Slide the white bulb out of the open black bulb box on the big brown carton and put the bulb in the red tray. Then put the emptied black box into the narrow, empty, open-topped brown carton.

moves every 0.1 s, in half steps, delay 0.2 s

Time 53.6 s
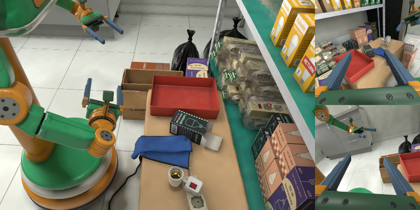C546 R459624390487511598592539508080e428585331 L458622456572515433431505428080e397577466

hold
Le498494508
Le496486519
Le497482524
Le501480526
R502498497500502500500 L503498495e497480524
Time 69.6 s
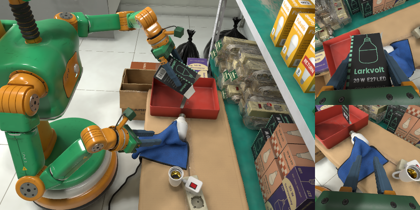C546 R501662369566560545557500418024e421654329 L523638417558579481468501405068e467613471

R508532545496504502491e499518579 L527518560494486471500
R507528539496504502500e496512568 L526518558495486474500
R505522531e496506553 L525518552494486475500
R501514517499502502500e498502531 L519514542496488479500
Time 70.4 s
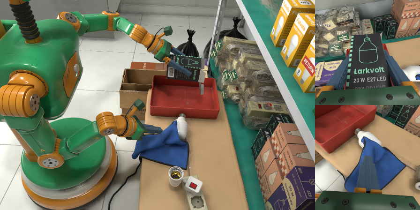C546 R503672383565565540553499415000e421658350 L533644438585552488486500401068e450620485

hold
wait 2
R502500497 L501498498
hold
hold
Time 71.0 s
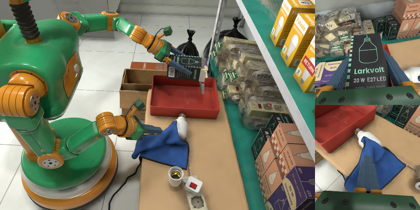C546 R504672382565565540553500415000e421658350 L534644439585552488486500401068e451620485

hold
L498524511500496493500
L495550523500490488500
L493566531498488487500
L492570533498490487500
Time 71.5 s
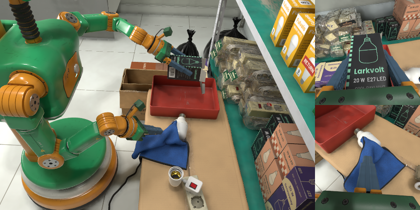C546 R504672382565564540553500415000e421658349 L534648440587549490488500401068e448623485

R498500499 L488566523501494491500
L484558511
L475548503501498503500
L467542501500498507500
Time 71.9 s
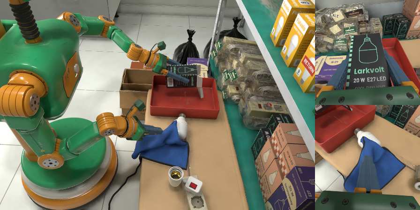C546 R504672382565565540553500415000e421658349 L532663446591542495494500400068e442629485

L468542502501498510500
L476544502501500510500
L484544500501500510500
L491538499501500510500
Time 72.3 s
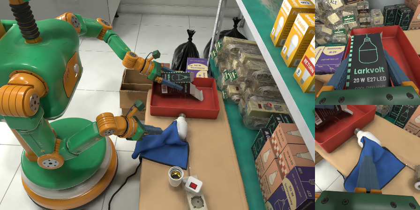C546 R504672382565564540553500415000e421658349 L526673447588546496495500400068e439631485

L494522499
hold
hold
hold
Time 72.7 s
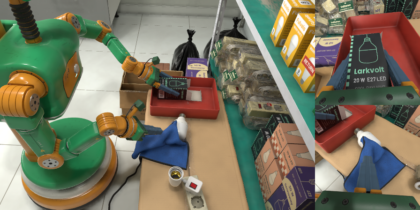C546 R504672382565565540553500415000e421658349 L524679446586551496495500400068e439632484

L500500500500500500511
R500500500e499500513 L500496500
L496472500
L491446499
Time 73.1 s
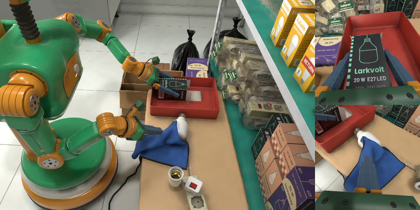C546 R504672382565564540553500415000e421658350 L524679447586551496495500400079e440632485

L490428497502504501500
L491420492503508502500
L495438481504520500500
L500468469506530501500
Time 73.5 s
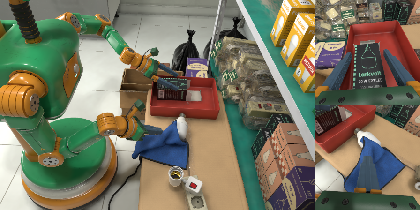C546 R504672382565564540553500415000e421658351 L522665446585552494492501400079e440624489

L503486464508534502500
L504494463509536501500
L504500463509536501500
L501502463508534502500
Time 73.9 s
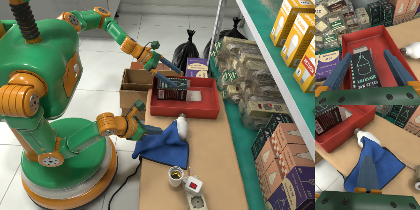C546 R504672382565564540553500415000e421658351 L522660439581554477468506405079e440620490

L501502463508534502500
L501504463508536502500
L500506465508536502500
L500504465509534501500
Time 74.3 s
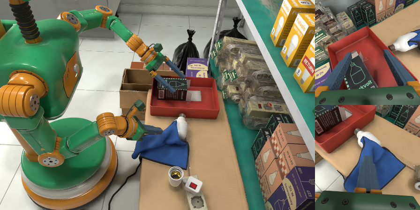C546 R504672382565565540553500415000e421658351 L523661431571558460445511417079e444618489

L499502467504528500500e526478492
L497504475504522500500e527462493
L496504472503520502500e535446488
L497502482503516502500e538434483
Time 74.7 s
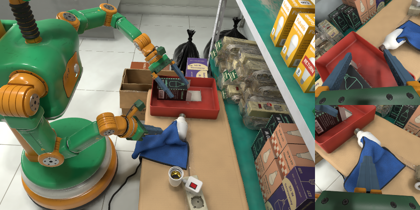C546 R504672382565564540553500415000e421658351 L523662424561560448428514432079e449613488

Re500500500 L501500498504508500500e528438484
L500500504e518454485
Le511470490
Le512480488
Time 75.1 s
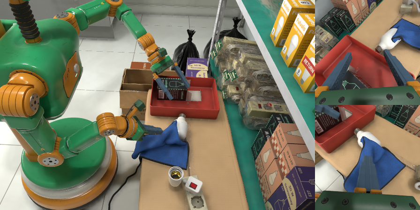C546 R504672382565564540553500415000e421658351 L523663422557561445423515437079e455601484

Le507484492
Le507488492
Le507490492
hold
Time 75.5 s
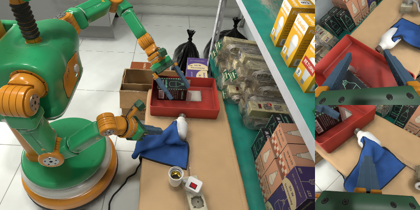C546 R504672382565565540553500415000e421658351 L523663423557561445423515437079e457597483

Le506496494
Le507492492
hold
hold
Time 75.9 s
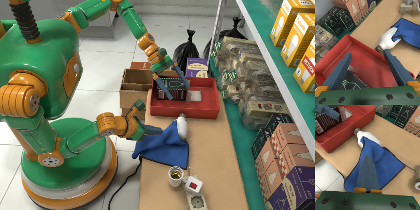C546 R504672382565564540553500415000e421658351 L523663423557562445423515438079e458596482

Le502494497
hold
Le503492495
L499500495500504500500
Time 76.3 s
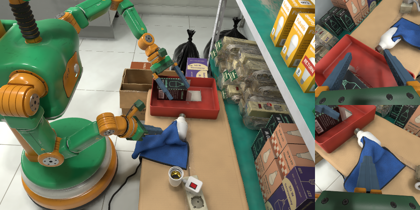C546 R504672382565565540553500415000e421658351 L523663423557562445423515438079e458595481

L499504478503518499500
R502504501 L500508469507530500500
R507522504e492500516 L497510466509532501500e518522485
R510538506503500499500e488498528 L497510463508534502500
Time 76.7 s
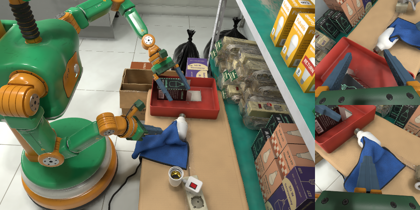C546 R504673382565564540553500415000e421658351 L523664419550563440416517448079e460596479

R510544506e489498531 L496512465510534503500
R509542505e492498525 L497512463509534501500
R504534505 L497512463509534501500
R501528503 L496512465509534501500
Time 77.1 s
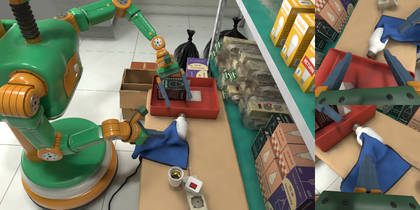C546 R506681384565564541553501415000e419658357 L523667411532568434406518472079e466601474

R500524500 L495512466507532500500
R500518500 L495512469506530501500
R498510499 L497510475506522501500
R498504499 L499506483503514499500
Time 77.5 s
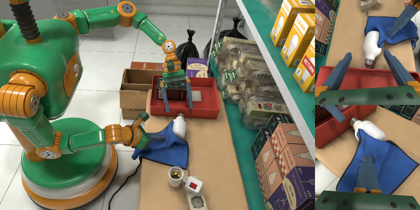C546 R507687384565564541553500415000e418658357 L522670404514573433402517498079e471606464

L500502493
L498500499500502500500
hold
hold
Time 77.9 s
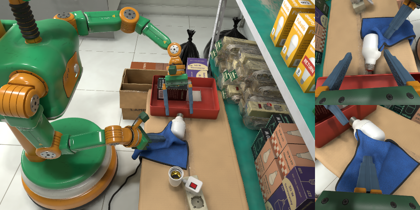C546 R506687384565564541553500415000e418658357 L522670401509573433402517505079e473607461

hold
L501502503509498496500
R500504500 L500506504519496495492
L499508506526496492500
R498504499 L499510509531496491492
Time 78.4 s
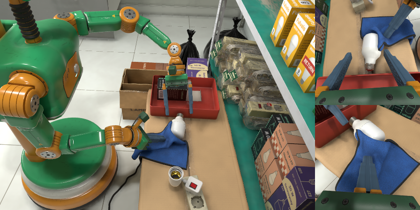C546 R507687384565564541553500415000e418658357 L522671402511576436402518505079e473605460

R498506499 L498510511534496490500
L498508511533496492493e504464470
L500508512533496492500e504472467
R500506500 L499510513534496490494e503470460
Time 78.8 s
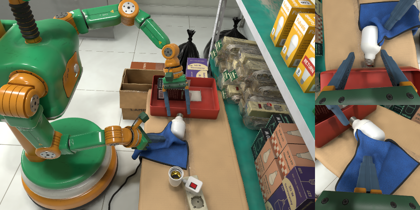C546 R506687384565563541553500415000e417658357 L522673404518588456403523507057e474596455

L500510512534496490500e503474453
L500512512534496490495e504486451
L503514511530496493500e503498457
L504518509525496494500e502508466
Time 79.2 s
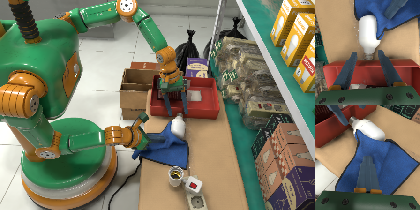C546 R507687384565563541553500415000e417658357 L522675407526595480405528510046e475591446

L506524506515498495500e505522480
L508530502507498497500e505530491
L511536502e505540499
L509532501e503536502
